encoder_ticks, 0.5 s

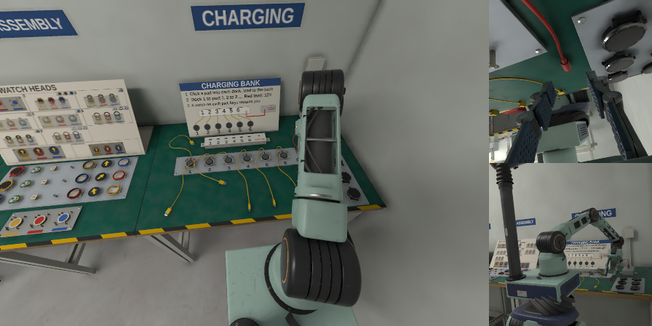R joints 14 65 -10 64 -3 100 -15, 418 -188 49, -76 9 -65, -12 -99 0, 48. Torso joints 322. Base. Camera -6 127 650, 60 -7 -79, -11 -99 0
2210,2788,1933,2772,2013,3185,1876,48,322,0,0,2048

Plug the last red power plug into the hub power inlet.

2216,2822,1936,2752,2021,3175,1885,22,322,0,0,2048
